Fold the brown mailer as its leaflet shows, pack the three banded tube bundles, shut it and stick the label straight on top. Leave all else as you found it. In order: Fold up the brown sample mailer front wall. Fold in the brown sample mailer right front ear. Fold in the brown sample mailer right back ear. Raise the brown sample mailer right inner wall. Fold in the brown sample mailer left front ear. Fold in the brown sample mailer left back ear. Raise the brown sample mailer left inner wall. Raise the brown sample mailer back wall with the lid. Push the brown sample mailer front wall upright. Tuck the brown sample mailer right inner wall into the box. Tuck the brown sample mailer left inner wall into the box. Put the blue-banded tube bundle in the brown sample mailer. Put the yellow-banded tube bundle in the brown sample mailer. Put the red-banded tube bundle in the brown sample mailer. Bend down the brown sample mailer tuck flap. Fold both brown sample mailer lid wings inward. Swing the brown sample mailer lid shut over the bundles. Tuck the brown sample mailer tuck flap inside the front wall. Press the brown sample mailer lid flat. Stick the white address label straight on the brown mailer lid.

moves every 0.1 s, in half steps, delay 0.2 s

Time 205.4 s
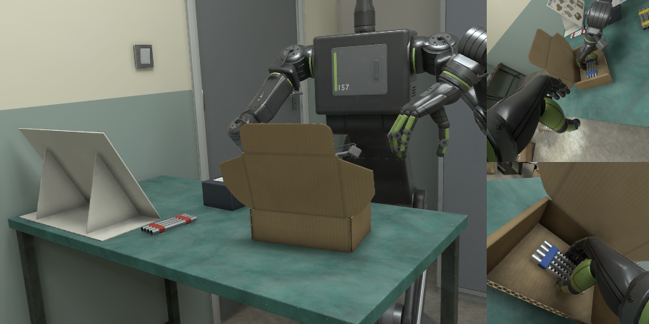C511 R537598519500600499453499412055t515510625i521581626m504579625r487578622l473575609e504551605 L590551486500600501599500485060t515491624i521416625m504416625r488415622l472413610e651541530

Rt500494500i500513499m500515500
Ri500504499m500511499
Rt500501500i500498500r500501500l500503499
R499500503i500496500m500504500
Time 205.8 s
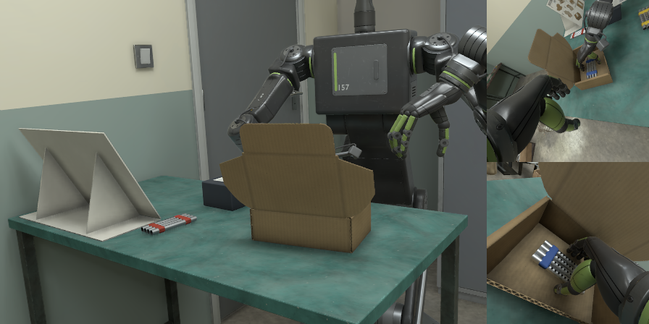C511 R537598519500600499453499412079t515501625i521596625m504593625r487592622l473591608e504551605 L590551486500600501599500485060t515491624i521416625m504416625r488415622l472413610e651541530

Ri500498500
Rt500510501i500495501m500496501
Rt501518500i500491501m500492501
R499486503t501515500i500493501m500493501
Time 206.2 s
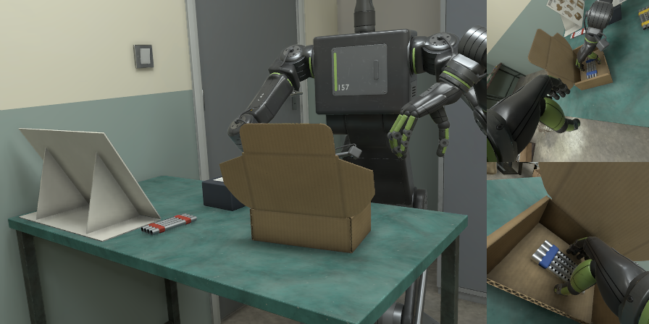C511 R537599519500600499453499412078t515502625i521592625m504597625r487593622l473593608e504551605 L590551486500600501599500485060t515491624i521416625m504416625r488415622l472413610e651541530

R499462503t500503500i500501500m500498500r500501500l500502499
R498432501t499487500i500508500m500504500r500503500l500503499
R499414503t499484499i500509499
R498408510499502503500t500488499m500503500e485464481
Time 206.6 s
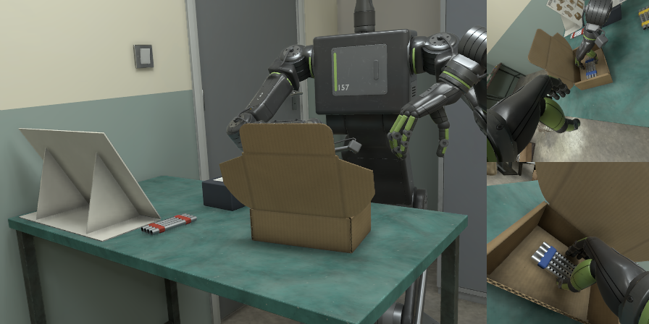C511 R537593519500600500453500412061t516513625i521587626m504591625r487593622l473594607e503550604 L590551486500600501599500485060t515491624i521416625m504416625r488415622l472413610e651541530

R497410520
R494434544496502505500
R489472574490504507500
R485496593488506511500
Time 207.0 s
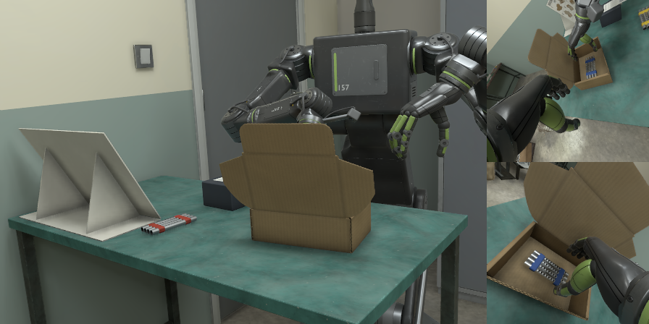C511 R536574522499600498452498412081t515499624i521595625m504595625r487595622l473596606e500543601 L590551486500600501599500485060t515491624i521416625m504416625r488415622l472413610e651541530

R484502599486506512500
R486502586487508514500e472510551
R489498569489508513500
R492498545493504508500
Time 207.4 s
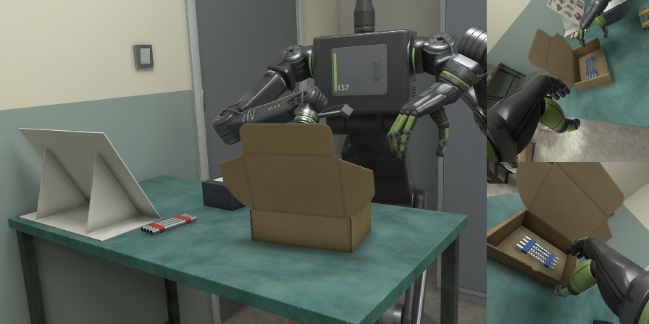C511 R533573541490599488449485416082t515498624i521595625m504595625r487595622l473596606e493546612 L590550487500600501599500485060t515491624i521416625m504416625r488415622l472413610e651541530

R497498520
hold
hold
hold
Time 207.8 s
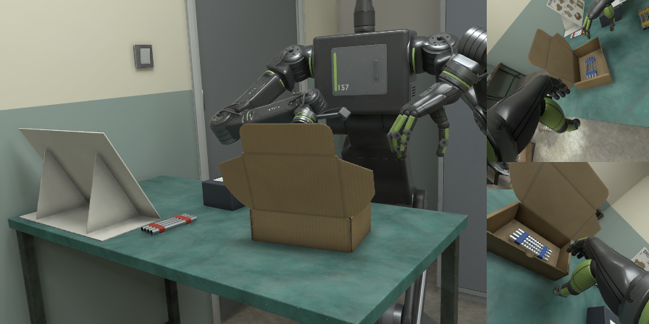C511 R531572548485598484447478418082t515498624i521595625m504595625r487595622l473596606e490547618 L590551486500600501599500485060t515491624i521416625m504416625r488415622l472413610e651541530

hold
R499500503
hold
hold
R499500503
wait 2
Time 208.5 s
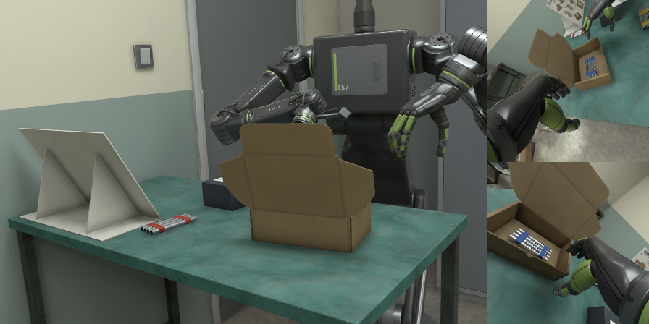C511 R531573548485598484447479418082t515498624i521595625m504595625r487595622l473596606e490547618 L590551486500600501599500485060t515491624i521416625m504416625r488415622l472413610e651541530

B496500499
B486500495
B471501489
B457502484
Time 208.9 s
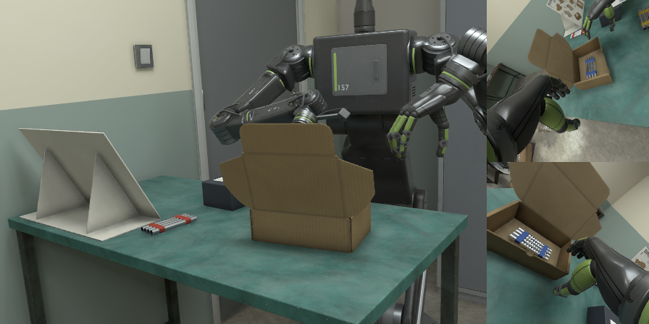C511 R531573549485598485447479418082t515498624i521595625m504595625r487595622l473596606e490547619 L590551487500600501599500485060t515491624i521416625m504416625r488415622l472413610e651541530

B447502481
B443502479
B445503479
B451503481
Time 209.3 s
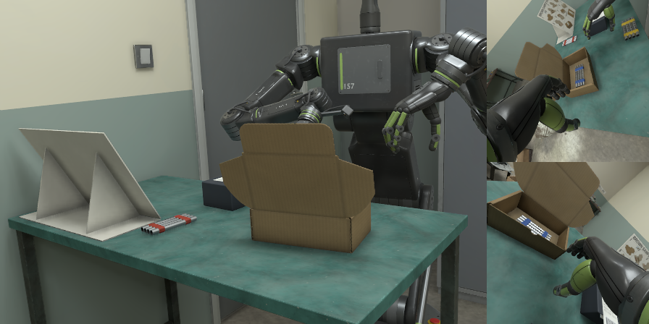C511 R538572571484598485443478421082t515498624i521595625m504595625r487595622l473596606e498547639 L593550506500600500598500480060t515491624i521416625m504416625r488415622l472413610e656541543

B461502485
B474501490
B489500496
hold
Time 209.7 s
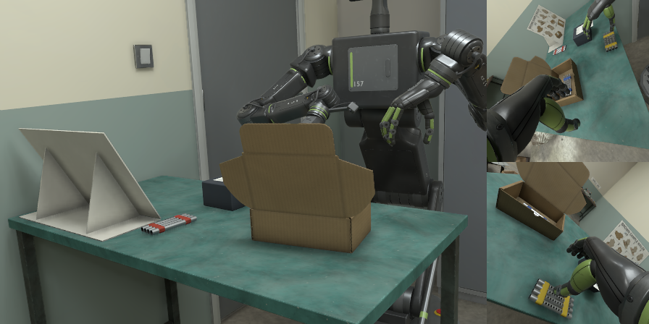C511 R545572591483597486439478424082t515498624i521595625m504595625r487595622l473596606e509547663 L597550524500600500597500475060t515491624i521416625m504416625r488415622l472413610e661540559

hold
hold
hold
R506494508
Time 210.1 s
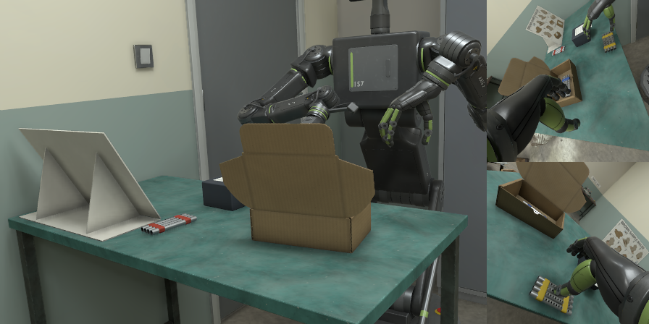C511 R544573591483598486439479424082t515498624i521595625m504595625r487595622l473596606e511547666 L596551523500600501597500475060t515491624i521416625m504416625r488415622l472413610e661540561

hold
hold
hold
hold
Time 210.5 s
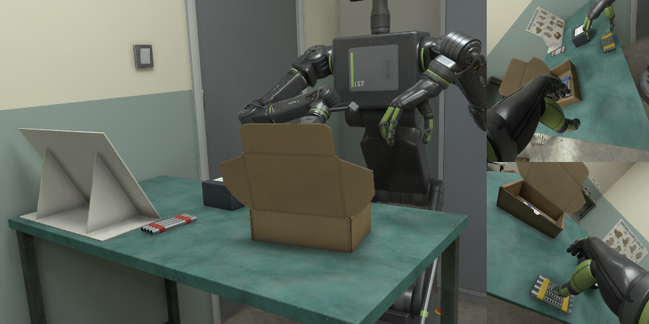C511 R545573592483598486439478424082t515498624i521595625m504595625r487595622l473596606e511547666 L597550524500600501597500475060t515491624i521416625m504416625r488415622l472413610e662541561

R492516517506500494500
R485534534512502485500
R473544549516504480500
R468546553517504479500
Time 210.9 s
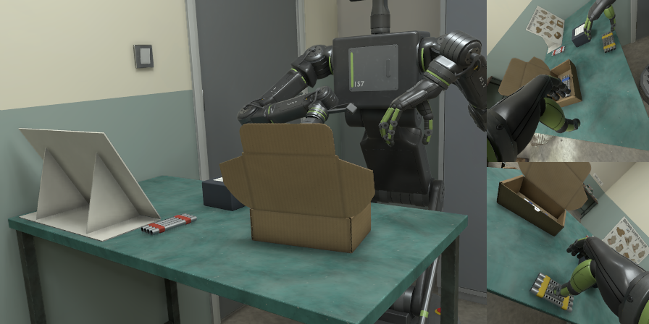C511 R544576594486598489438483424082t515498624i521595625m504595625r487595622l473596606e510547668 L596551524500600501597500475060t515491624i521416625m504416625r488415622l472413610e661541561

R476546540512502485500
R487542523506502491500
R495526511
hold
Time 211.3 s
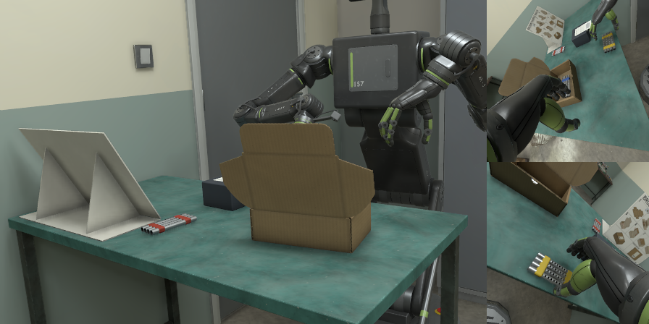C511 R539586604499600499435499424082t515498624i521595625m504595625r487595622l473596606e507547681 L596551524500600501597500475060t515491624i521416625m504416625r488415622l472413610e662541561

hold
hold
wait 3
R502496499
hold
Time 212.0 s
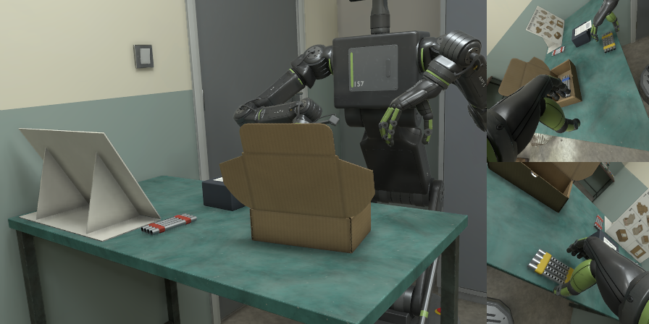C511 R538588604500600500435500424082t515498624i521595625m504595625r487595622l473596606e507548684 L596551524500600501597500475060t515491624i521416625m504416625r488415622l472413610e662541561

hold
hold
R501510502
R501520502e499502506
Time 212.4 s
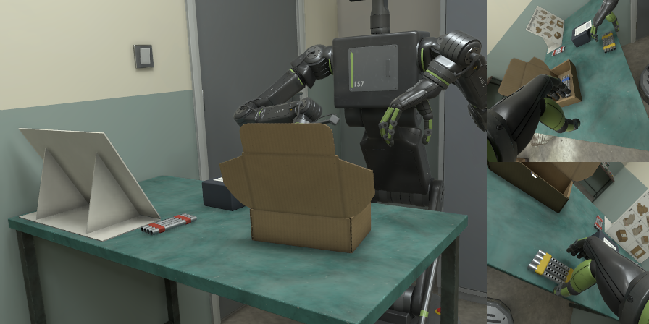C511 R538588604500600500435500424082t515498624i521595625m504595625r487595622l473596606e507548683 L596551524500600501597500475060t515491624i521416625m504416625r488415622l472413610e662541561

R501530504e502504506
R499534503
R501530502
R501522502
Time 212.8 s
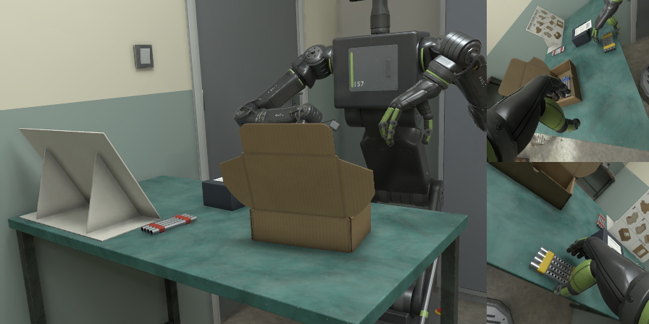C511 R538593604500600500435500424082t515498624i521595625m504595625r487595622l473596606e507549684 L596551524500600501597500475060t515491624i521416625m504416625r488415622l472413610e662541561

hold
R501502502
hold
hold
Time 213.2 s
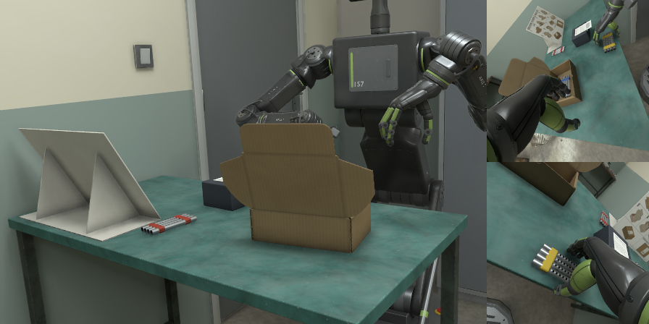C511 R538598604500600500435500424082t515498624i521595625m504595625r487595622l473596606e509550685 L596551524500600501597500475060t515491624i521416625m504416625r488415622l472413610e661541561

hold
R501502502
R501506502
R501510502
R501510502
R501498502
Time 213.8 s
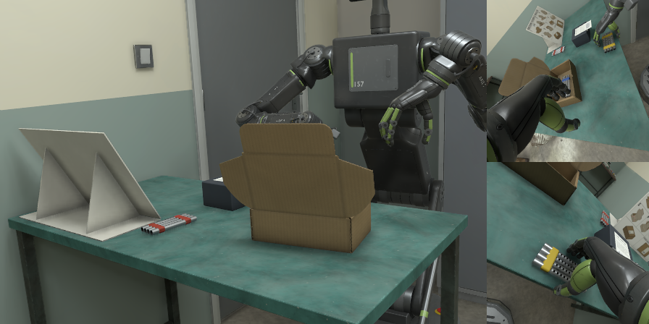C511 R539599604500600500435500424082t515498624i521595625m504595625r487595622l473596606e509551685 L596551524500600501597500475060t515491624i521416625m504416625r488415622l472413610e661541561

hold
hold
hold
hold
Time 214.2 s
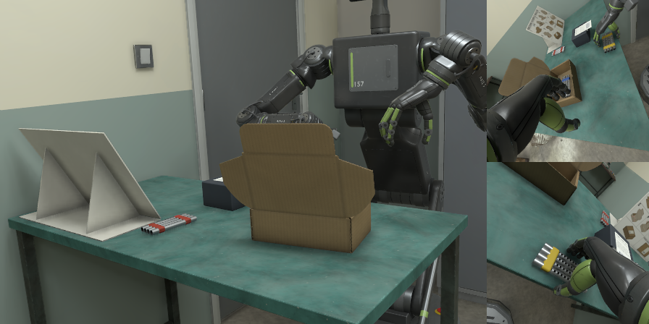C511 R539599604500600500435500424082t515498624i521595625m504595625r487595622l473596606e509551685 L596551524500600501597500475060t515491624i521416625m504416625r488415622l472413610e661541561

hold
Rt500505500i500495500m500495500r500496500l500496502
R499498503
Rt500505500i500495500m500495500r500496500l500496502
Rt500505500i500495500m500495500r500496500l500497501
Rt500505500i500495500m500495500r500495500l500496501
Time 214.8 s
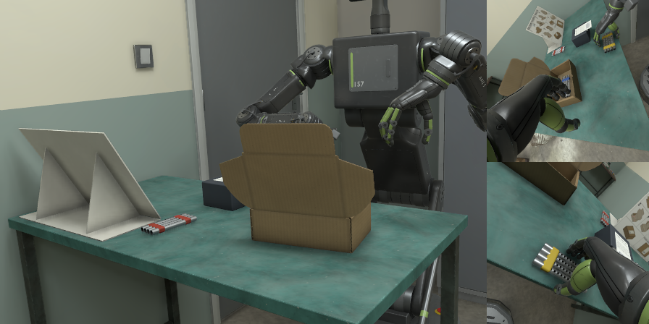C511 R538599604500600500435500424074t515502624i521591625m504592625r487592622l473593608e509551685 L596551524500600501597500475060t515491624i521416625m504416625r488415622l472413610e661541561

Rt500505500i500495500m500495500l500495500
Rt500505500i500495500m500495500r500495500l499498500
Rt500504500i500495500m500495500r500495500l499501499
Rt500504500i500495500m500495500r500495500l499503498
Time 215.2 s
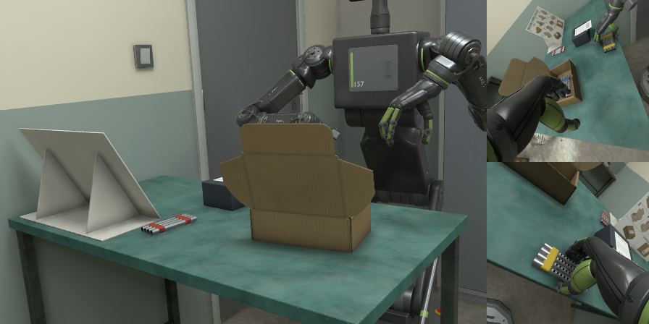C511 R538599604500600500435500424063t515507624i521585625m504586625r487587622l474585610e509551685 L596551524500600501597500475060t515491624i521416625m504416625r488415622l472413610e661541561

Rt500504500i500495500m500495500r500495500l499503498
Rt500499500i500501500m500495500r500495500l499503498
Rt500507500i500497500m500499500r500494500l499495498
Rt501517498i500493499m500498499r500496500
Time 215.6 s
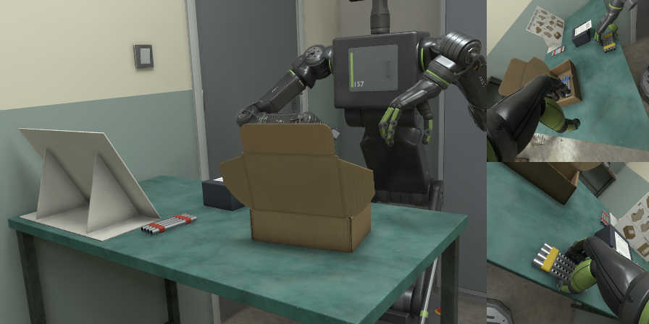C511 R538599604500600500435500424055t515511624i521580625m504581625r487581622l474583611e509551685 L596551524500600501597500475060t515491624i521416625m504416625r488415622l472413610e661541561

Rt501526496i500488499m500496499
Rm500495499
Rt500525496i500487498m500493499r501496499l500498500
Rt500524496i500486498m500492499
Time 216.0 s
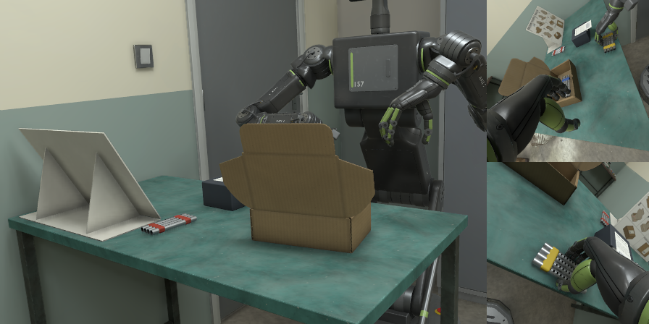C511 R538599604500600500435500424052t516513624i521580625m504580625r487579622l473577609e509551685 L596551524500600501597500475060t515491624i521416625m504416625r488415622l472413610e661541561

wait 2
R500474500
R501448497
R502428484500496500500
R503422472500492500500
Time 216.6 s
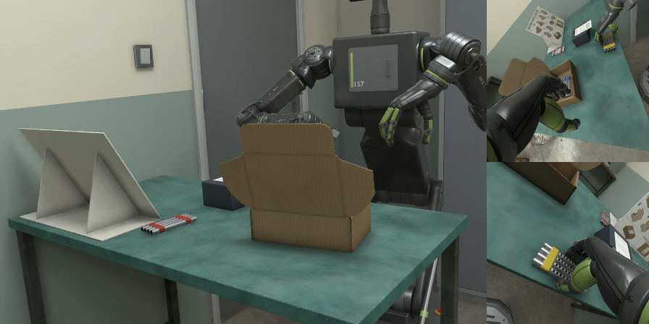C511 R538597604500600500435500424051t516513624i521579625m504579625r488579622l473576609e509551685 L596551524500600501597500475060t515491624i521416625m504416625r488415622l472413610e661541561

R502432448498490501500
R502448431498486501500e499476438
R501446430498486501500
R502440438498490501500
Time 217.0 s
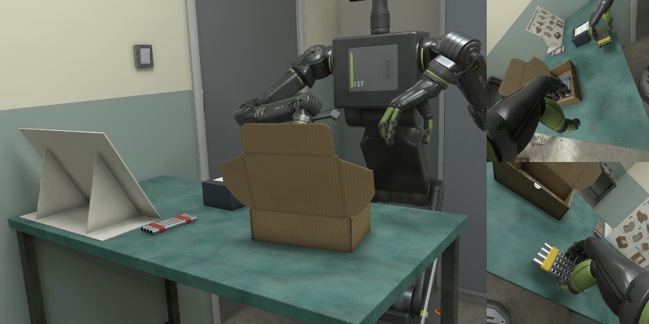C511 R539582597500600500438499421051t516513624i521579625m504579626r488579622l473576609e507547677 L596551524500600501597500475060t515491624i521416625m504416625r488415622l472413610e661541561

R504446452498492501500
R503460464498494501500
R501478483
hold
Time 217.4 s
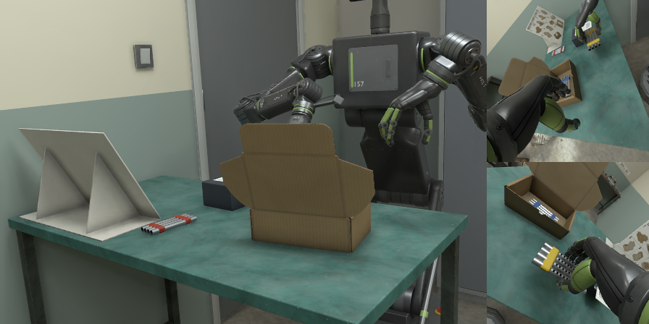C511 R539571583499600499445499416051t516513624i521579625m504579626r488579622l473576609e508541664 L596551524500600501597500475060t515491624i521416625m504416625r488415622l472413610e662541561

R501496502
hold
hold
B506499502
B516498505
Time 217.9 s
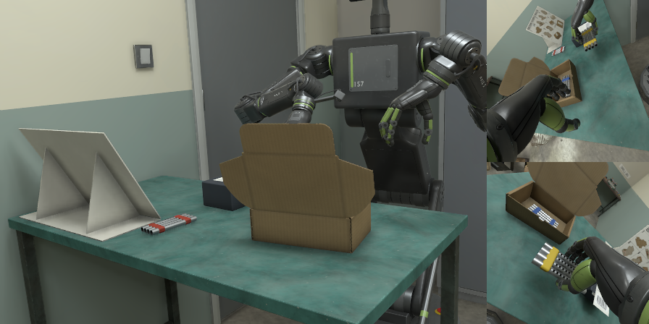C511 R539569580499600499446498416051t516513624i521579625m504579626r488579622l473576609e508540662 L596551524500600501597500475060t515491624i521416625m504416625r488415622l472413610e662541561

B527498509
B536497513
B543496515
B547495516
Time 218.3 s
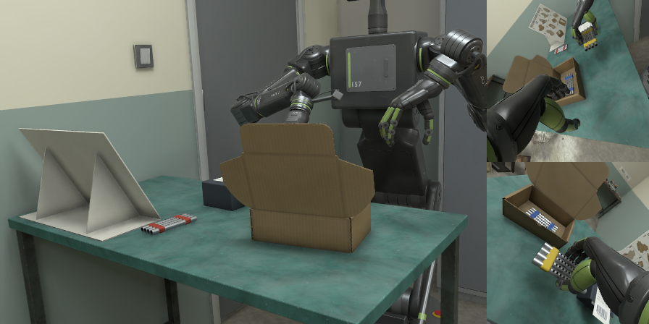C511 R536568573499600498448498415051t516513624i521579625m504579626r488579622l473576609e505540655 L594550518500600500597500477060t515491624i521416625m504416625r488415622l472413610e659540556

B549495517
B548496517
Rt499525495i499487498m501493498r500497500 B545496516
R502496503501498502500 B539496513
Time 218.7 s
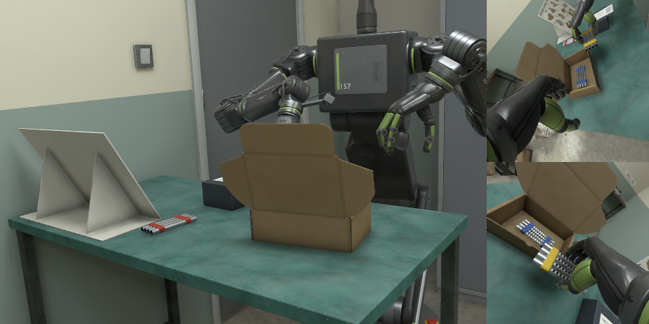C511 R527569551499600499452498412051t516513624i521579625m504579626r488579622l473576609e493540634 L588551499500600501598500482060t515491624i521416625m504416625r488415622l472413610e652541543

B530497511
B521498508
R504494507 B510499503
hold
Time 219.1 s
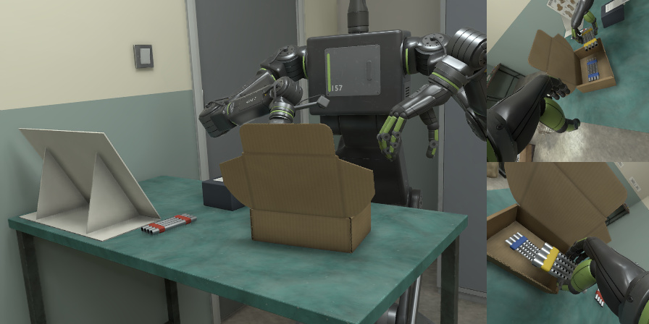C511 R522569535499600499457499410051t515513624i521579625m505580625r488579622l473576609e483540615 L585551485500600501599500485060t515491624i521416625m504416625r488415622l472413610e647541530

hold
hold
hold
hold
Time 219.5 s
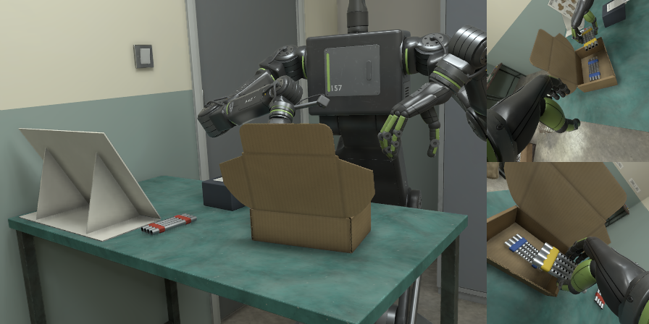C511 R522568535498600499457498410051t515513624i521579625m505580625r488579622l473576609e482540612 L585550485500600500599500486060t515491624i521416625m504416625r488415622l472413610e646541529

hold
hold
hold
hold
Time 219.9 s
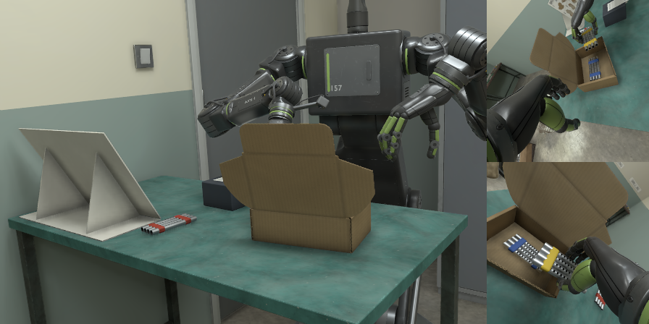C511 R522569534499600499457499410051t515513624i521579625m505580625r488579622l473576609e482540612 L585551484500600501599500486060t515491624i521416625m504416625r488415622l472413610e645541529

R516502487500504500500
R534508469501508497500
R550502454
R556496446500504500500
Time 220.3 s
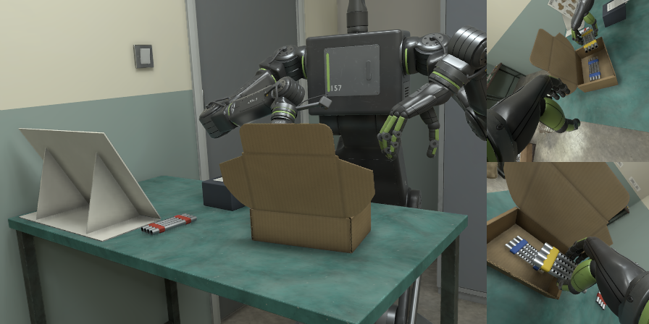C511 R524570532499600499455499411051t515513624i521579625m505580625r487579622l473575609e483541610 L585550485500600501599500486060t515491624i521416625m504416625r488415622l472413610e646541529

R549518455
R534552469
R520574483499500498500e524526499
R510580493t501524496r500496499e517526507
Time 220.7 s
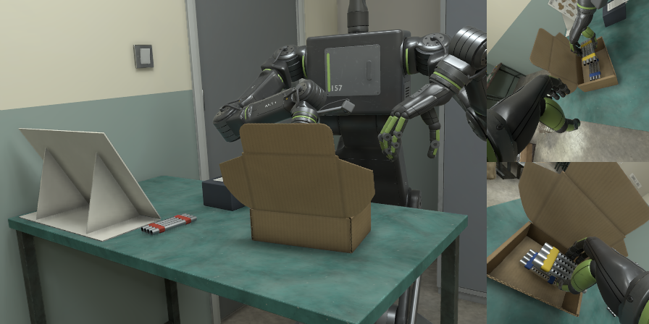C511 R535574521499600500453500412051t515513624i521579625m505580625r487579622l473576609e494542599 L585551484500600501599500486060t515491624i521416625m504416625r488415622l472413610e645541529

R504566498
R501550502
R499536503
R499524503
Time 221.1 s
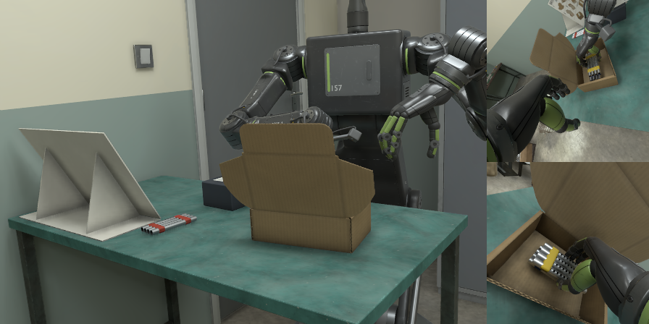C511 R537590519500600500453500412051t515513624i521579625m505580625r487579622l473575609e498548600 L585551485500600501599500486060t515491624i521416625m504416625r488415622l472413610e646541529

R501510502
R499500503
hold
hold
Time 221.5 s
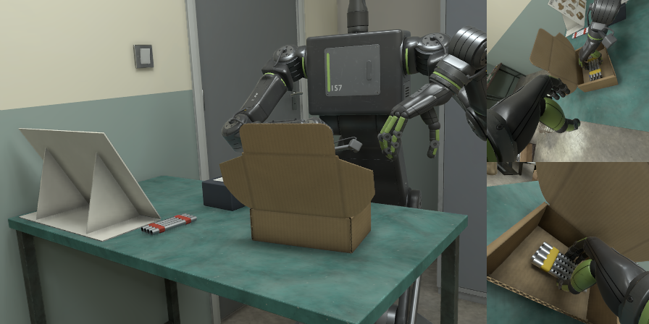C511 R537594519500600500453500412051t515513624i521579625m505579625r487579622l473575609e500550601 L585551485500600501599500486060t515491624i521416625m504416625r488415622l472413610e646541529

R499500503t500518497i500490499m500495499r500497500
Rt500506500i500497500m500498500r500499500
Rt500499500i500501500m500501500r500501500l500501500
Rt500497500i500503500m500503500r500503500l500504500
Rt500496500i500505500m500505500r500505500l500506500
Rt500488500i500513500m500512500r500512500l500517498
Rt500491500i500510500m500509500
Rt500495500i500505500
hold
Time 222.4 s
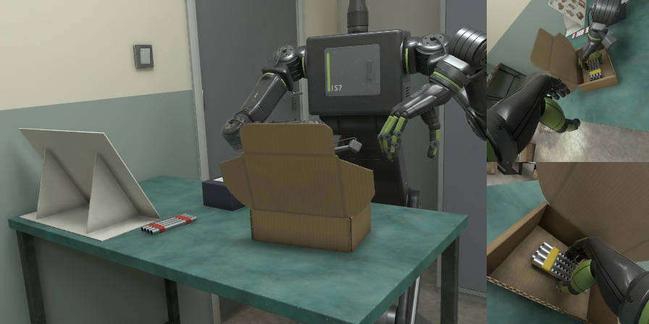C511 R537595519500600500453500412065t515506625i521587626m504586625r487586622l473584609e500550601 L585551485500600501599500486060t515491624i521416625m504416625r488415622l472413610e645541529

Rt500501500l499500500
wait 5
R497498504
hold
hold
hold
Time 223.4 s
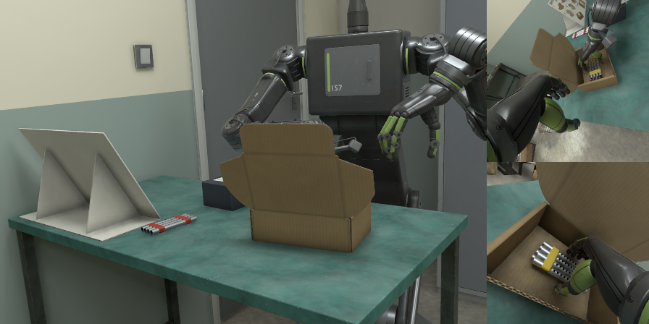C511 R537595519500600500453500412075t515502625i521592626m504591625r487592622l472593607e499550601 L585551485500600501599500486060t515491624i521416625m504416625r488415622l472413610e646541529

R499468503t500499500i500501500m500502500r500502500l500502500
R499438503
R498414501i500501500e488464477
R495406507502498499500
